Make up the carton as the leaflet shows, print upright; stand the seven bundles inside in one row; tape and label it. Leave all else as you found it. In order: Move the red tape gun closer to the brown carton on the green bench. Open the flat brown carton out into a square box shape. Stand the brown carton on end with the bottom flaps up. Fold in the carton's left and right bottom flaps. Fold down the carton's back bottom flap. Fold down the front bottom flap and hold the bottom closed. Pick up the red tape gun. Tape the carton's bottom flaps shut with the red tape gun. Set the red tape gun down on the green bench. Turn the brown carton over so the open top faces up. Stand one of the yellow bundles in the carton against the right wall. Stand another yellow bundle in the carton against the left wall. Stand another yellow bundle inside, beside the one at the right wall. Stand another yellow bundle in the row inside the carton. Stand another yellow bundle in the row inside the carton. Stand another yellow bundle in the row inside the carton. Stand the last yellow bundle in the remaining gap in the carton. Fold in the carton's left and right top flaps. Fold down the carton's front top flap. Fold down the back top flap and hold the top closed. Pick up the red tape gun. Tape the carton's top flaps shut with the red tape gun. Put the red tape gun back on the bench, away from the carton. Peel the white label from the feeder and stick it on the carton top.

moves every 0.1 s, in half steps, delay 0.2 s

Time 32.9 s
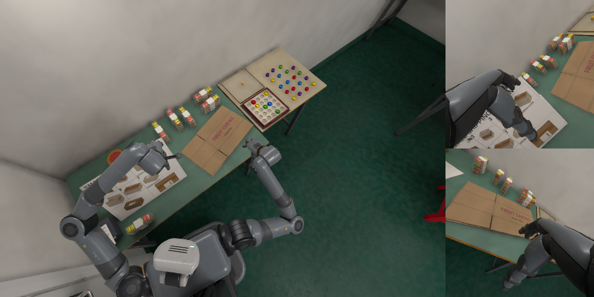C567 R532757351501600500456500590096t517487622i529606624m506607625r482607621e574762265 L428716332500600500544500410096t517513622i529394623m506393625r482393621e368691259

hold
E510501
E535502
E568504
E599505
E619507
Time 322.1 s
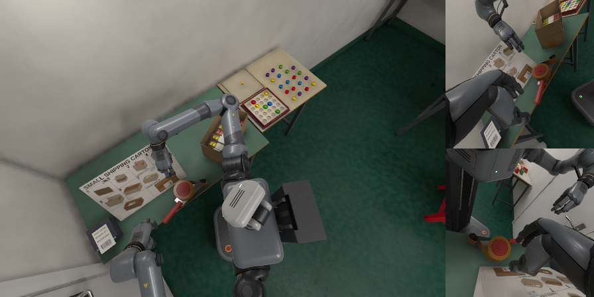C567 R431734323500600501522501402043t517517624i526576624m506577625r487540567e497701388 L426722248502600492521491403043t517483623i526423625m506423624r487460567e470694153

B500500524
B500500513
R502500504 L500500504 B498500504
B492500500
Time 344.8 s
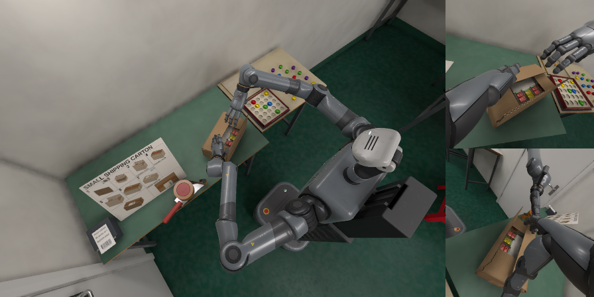C567 R517737404500600500454500411096t517463606i532629606m506631608r480631604e609708408 L503750359568560541567470432028t558397574i533358596m506347602r478356597e503697234

hold
Rt500501500
R501500502t518512508i500503499m500502500
Rt552546509i500504498m500507500r500503499
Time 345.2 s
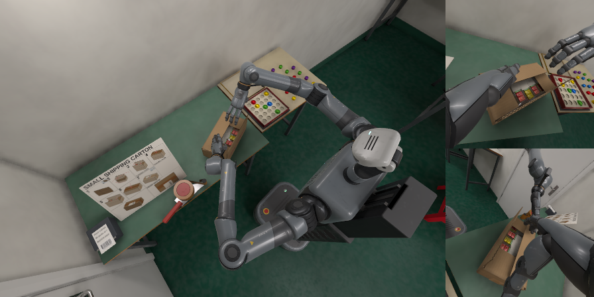C567 R517737405500600500454500411096t517463606i532629606m506631608r480631604e609707408 L503750359570560540567467433028t558397574i533358596m506347602r478355596e503697235

Rt566584493i501511492m500516497r499507497 Lr501507507
Rt542610469i501508494m500519493r499511494
Rt498600459m500511496r499510494
Rt473565470i500504497 Lr501507508
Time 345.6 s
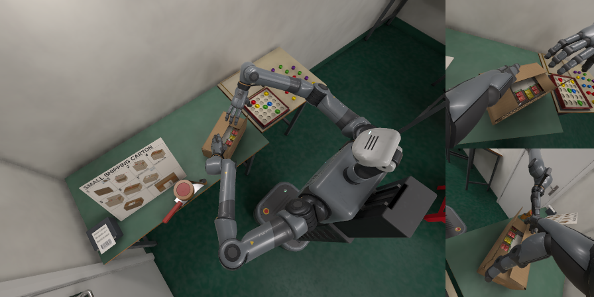C567 R517737405500600500454500411096t566501616i532635603m506639607r479634603e609707408 L503750359569560540567467433028t558397574i533358596m506347602r478355596e503697235

Rt474529487m500500501 Lr501508508
Rm500501500
R502502499498504501500t494503499i500501499m500502499
R507510492496514505500i500501498 Lr501508508
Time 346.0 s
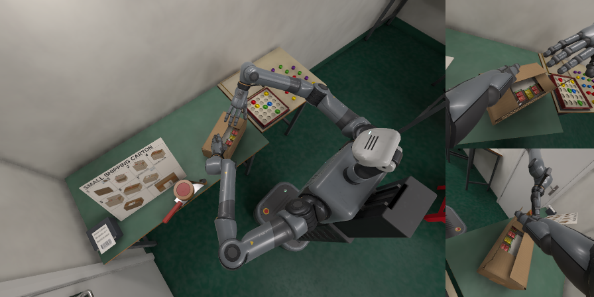C567 R517737405500600500454500411030t564600575i533643597m506651603r478644597e609707408 L503750359569560540567467433028t558397574i533358596m506347602r478355596e503697235

R512516486493526510500t498501500m500501499 L506508498r501507508
R517516483492530513500
R517516483491530514500i500501498e568530522 Lr501507508
R517518483491528514500i500501498 Lr501507507
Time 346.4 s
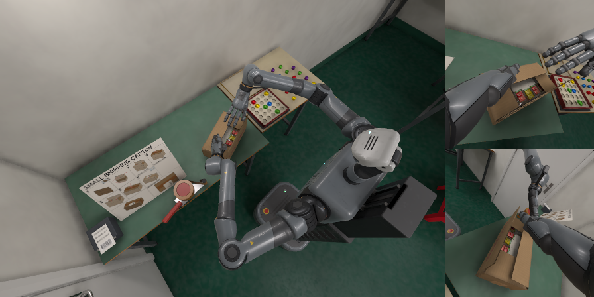C567 R518738403496600498445496417028t559603574i533642597m506653602r478644597e615711411 L502750359570560540567467433028t558397574i533358596m506347602r478356597e503697235

R517518483489528513500i500502497
R517518483491530511500i500502497 Lr501506506
R516518481491530511500
R516518481492530513500
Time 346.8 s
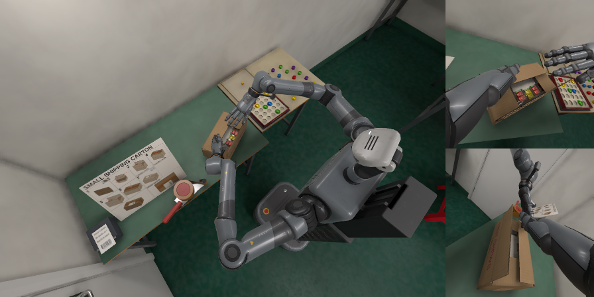C567 R522742399485599494429485432027t558603574i533641599m506653601r478644597e630718414 L502750359570560540567467433028t558397574i533358596m506347602r478357598e503697235

R515518484491530514500
R516518481491528514500
R516518481492528513500 Lr501505506
R516518481491530511500
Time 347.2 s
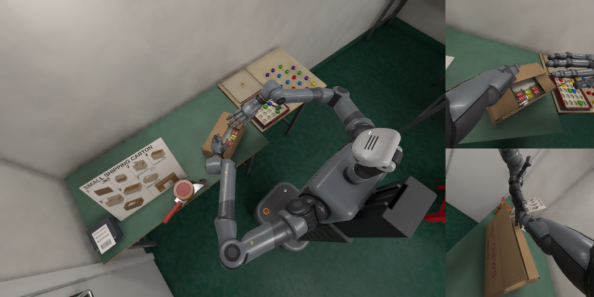C567 R525746396474596492417474452027t558603574i533640600m506653601r478644597e643724415 L503750359570560540567467433028t558397574i533358596m506347602r478357598e503697235

R516518481491530511500 Lr501505505
R512520479491528511500 Lr501507507
R509520479492528513500
R504526472494524512500 Lr501505505
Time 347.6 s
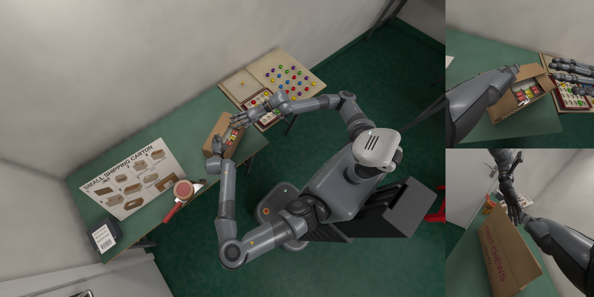C567 R528749392464593493411463473027t558603574i533640600m506653601r478644597e653730412 L503750359570559540567467433028t558397574i533358596m506347602r478356598e503697235

R500534466496518508500
R489542458498510504500
R482546459
R487540475 Lr501505505
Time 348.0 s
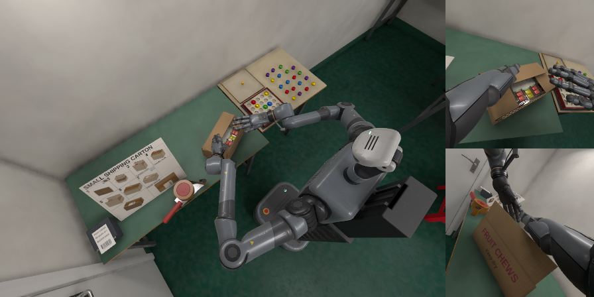C567 R529755386455589496411455491027t558603574i533640600m506653601r478644597e657744404 L503750359570559540567467434028t558397574i533358596m506347602r478356598e503697235

R497530492i500502497
R502522499
Ri500499500
Lr501505505
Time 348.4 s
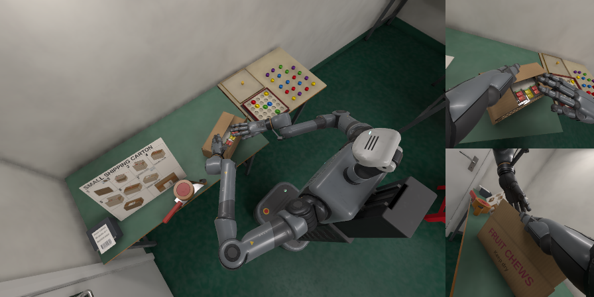C567 R526762380453588496412453493029t558603574i533644595m506653601r478644597e656751399 L503750359570559540567467433028t558397574i533358596m506347602r478356597e503697235

Ri500499501
R494512502i500498502
R474514509
R455518516i500497502 Lr501505506
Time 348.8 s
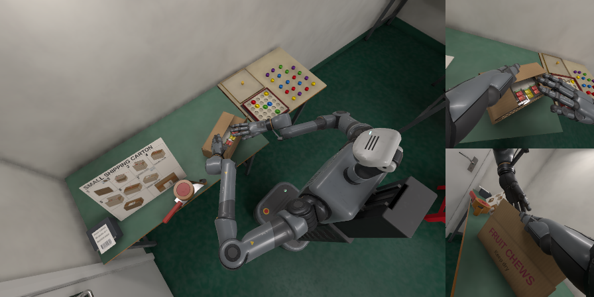C567 R526762380453588496412452494029t558603574i534645594m506653601r478644597e656752398 L503750359570559540567467433028t558397574i533358596m506347602r478356597e503697235

R446526517i500497503
R450536517i500496503
R455550513i500497501
R459564508 Lr501505505
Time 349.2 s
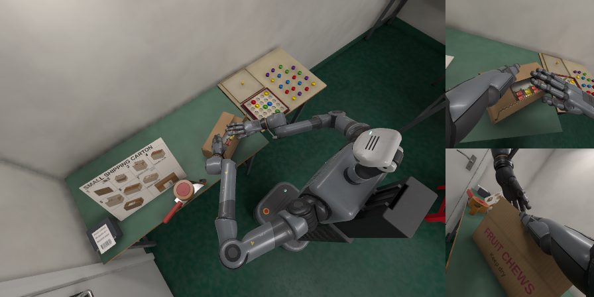C567 R520763382452588496412452493029t558603574i534645594m506653601r478644597e649752399 L503750359570559540567467433028t558397574i533358596m506347602r478356597e503697235

R467574502i500498501
R478578497i500497502
R491574494i500497503m500497504 Lr501504504
R498552497i499495505r500499502
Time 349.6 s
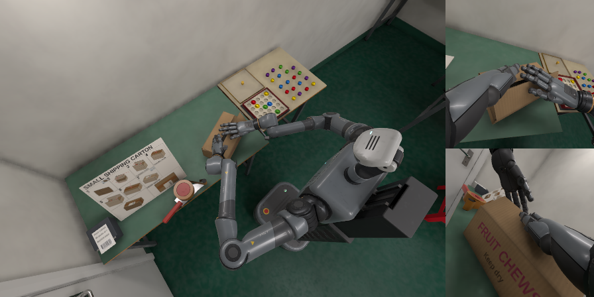C567 R511769385452587496413451494030t558603574i534644593m506655599r478645595e642754397 L503750359570559540567466434028t558397574i533358596m506347602r478356598e503697235

R500530497i499496506m500497503r500499502 Lr501503503
Lr501503503
R503520500i499496505r500499501
Rt502499500i499496505m500497503r500498502
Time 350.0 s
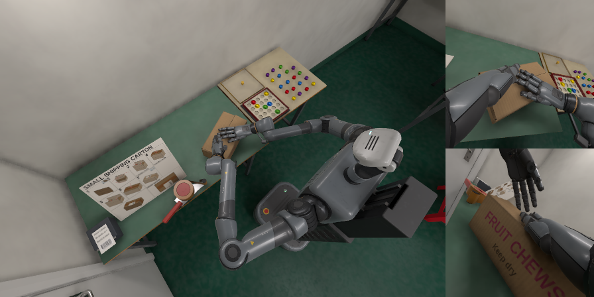C567 R508779384453588495412453494029t557604574i534644593m506654600r478645596e640756394 L503750359570559540567466434028t558397574i533358596m506347602r478358599e503697235

Lr500502502
Rt503499500i499497505m500497504 L500498500r500501502
L500474497
Ri500497504 L497450492r501500500
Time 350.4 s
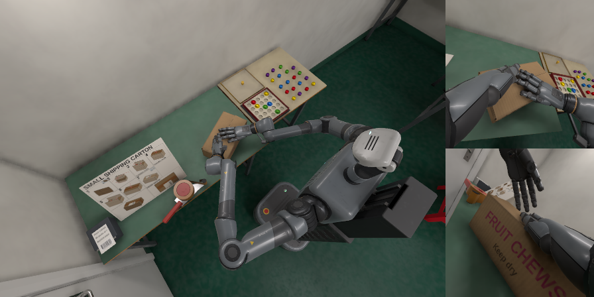C567 R508779384453588495412453494028t556604574i533643595m506653601r478645596e641757394 L503750359570559540566465434028t558397574i533358596m506347602r478358599e503697235

Rt503499500i499495506r500498502 L488434477r500498497
L482436466r500497496
Rt503498500 L488460477
Rt504498500r500498502
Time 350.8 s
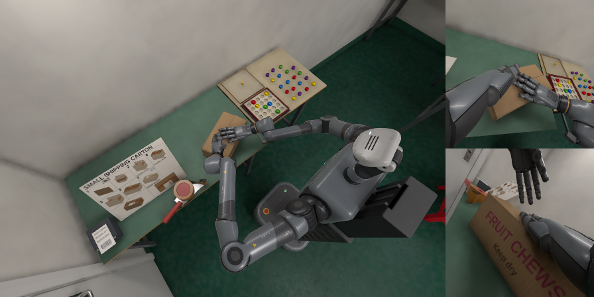C567 R508779384452588495412452494028t557604574i533644595m506653601r478645596e641757394 L502741357571558540566464434028t558397574i533358596m506347602r478359600e505693233

Rt503498500i499494506
Rt502499500r500498503 L497502502
Rt504498500i499494506 Lt501500500i500500501
R503520500t505498500i499494507 Lt513510506i499505507m500503503r500500501
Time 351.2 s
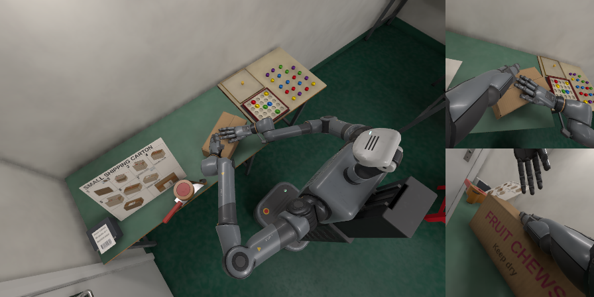C567 R508779384452588495412452494029t558603574i533644595m506653601r478644597e641757394 L501736353571558539566464434028t558397574i533358596m506347602r478356597e507689230

Rr500499501 Lt523536522i498517516m500514512r501506507
Rt505498501r500498502 Lt511565540i497527522m500531520r502516514
Rm500497503 Lt476588545i497526518m500533517r503531521
Rt503499500r500498502 Lt442585530m500532511r503525515
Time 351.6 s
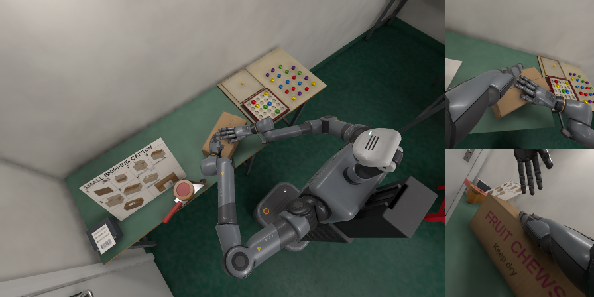C567 R508779384452588495413452494029t559602574i533643596m506653602r478644597e641757394 L501736353571558539566464434033t569406580i533363603m506351606r478357598e507689231

Rt498501500i499494507 Lt449556512i499513506r502520510
Lt470531498r501511504
Rt497501500 Lt487512497
Rm500498502 Lt492505498
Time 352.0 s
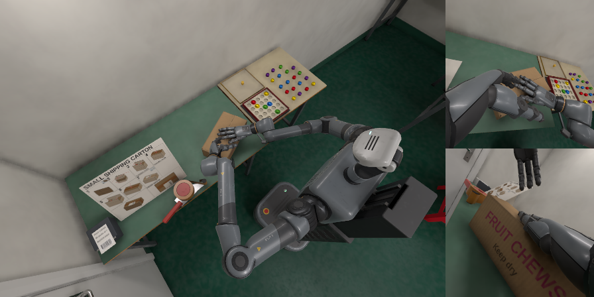C567 R508779384452588495413452494029t561602574i533643596m506653602r478644597e641757394 L501736354571558539566464434095t532501625i530389621m506390624r481387619e507689231

hold
Rt497501500
hold
Rt497501501
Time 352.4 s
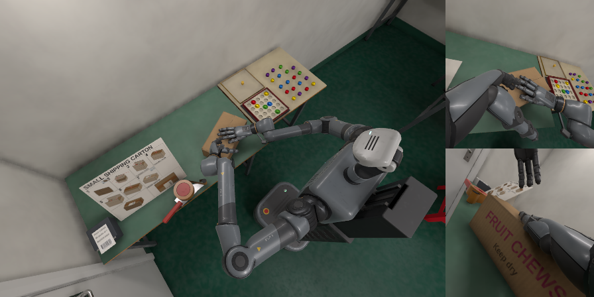C567 R508779384452588496413452494028t559603574i533643597m506652602r478644597e641757394 L501736353571558539566464434096t517512622i529394623m506393624r482393621e507689231

Ri499494506
hold
Rt498501500i499494505
Rt499500500
hold
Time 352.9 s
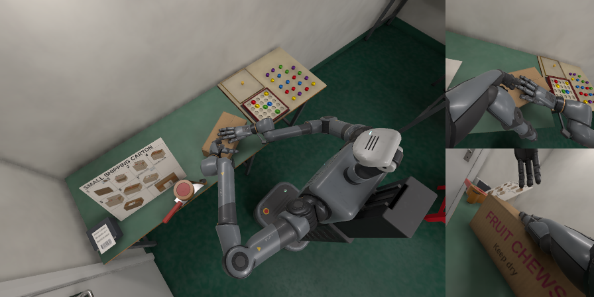C567 R508779384452588496412452494028t559603574i533642597m506652602r478644597e641757394 L501736353571558539566464434096t517513622i529394623m506393624r482393621e507689231

Rt499500500i499494506
Rt498501500i499493506
Rt498501500r500499501
hold
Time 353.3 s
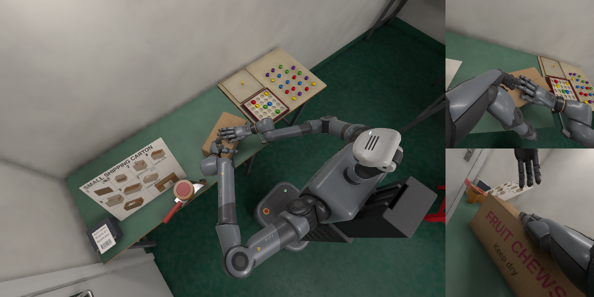C567 R508779384452588495412452494027t558603574i533642597m506652602r478644597e641757394 L501736353571558539566464434096t517513622i529394623m506393624r482393621e507689231

Ri499495506
Rm500499502
Ri499495506
Ri499494507
Rm500499501
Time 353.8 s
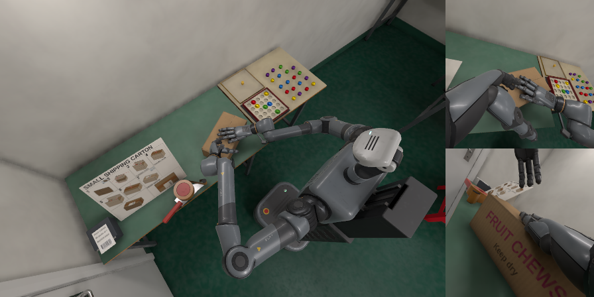C567 R508780384452588496412452494027t557604574i533642596m506653602r478644597e641757394 L501736353571558539566464434096t517513622i529394623m506393624r482393621e507689231

hold
Rt499500501i499495506
hold
Ri499495505
Rt501500500i499496505
hold
Rt499500500 Le499512498
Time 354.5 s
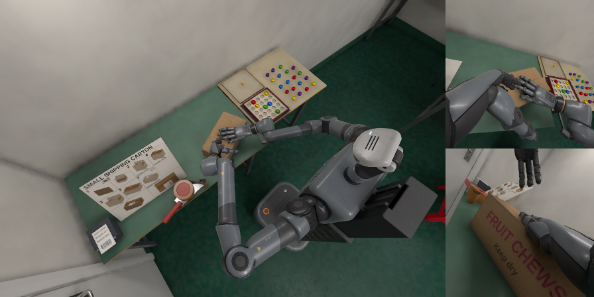C567 R509780384452588496412452494028t558603574i533642597m506653602r478644597e641757394 L501736353571558539566464434096t517513622i529394623m506393624r482393621e507689231

Rt497501500i499492508 Le498522497
Rt496501500 Le498526497
Rt497501500 Le498530497
Rt500499500i499495504 Le497530500
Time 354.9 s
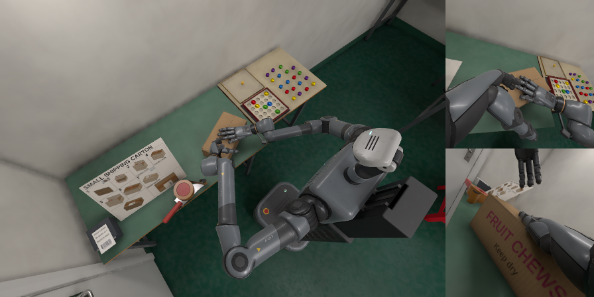C567 R509780384452588496412452494029t559603574i533643597m506653601r478644597e641757394 L501736353571558539566464434096t517513622i529394623m506393624r482393621e506692230

Rt501500500i500497503m500499501
Rt501500500
Rt500501500
Rt502499500
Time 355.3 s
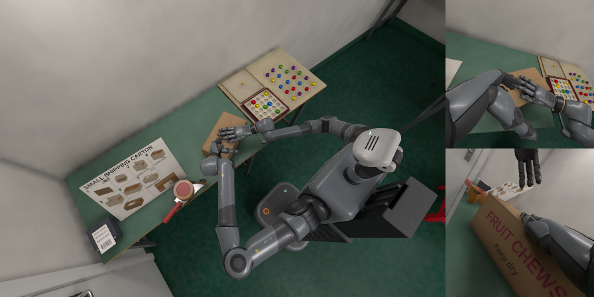C567 R508780384452588495412452494027t555604574i533642597m506653602r478644597e641757394 L501736353571558539566464434096t517513622i529394623m506393624r482393621e506697230

hold
Rt498500501 Lt500498501i500502501m500501500r500501500
L483510483501500502500t500488502i499511502m500507501r501506500
Rt499500500 L454522454504500505500t500482501i498516501m500512500r501512500
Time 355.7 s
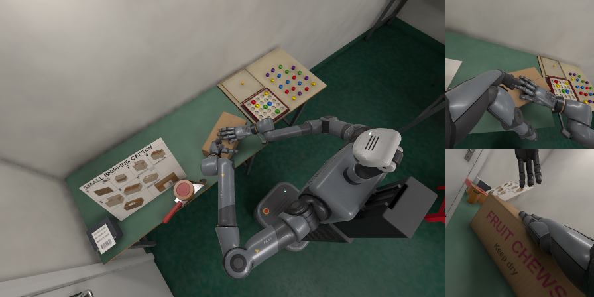C567 R509780384453588496412452494029t559603574i533643596m506653601r478644597e641757394 L501736353571558540566464434096t517513622i529394623m506393624r482393621e506697230

Rr500498502 L437528437506498508500t500485501m500512500r501512500
Rt502499500 L432528431504496509500t500489500i499510500m500511500r501512500
Rt501500500 L433528432504496509500m500512500r501512500
Rm500498501 L434530434506498508500t500493500i499506500m500512500r501511500
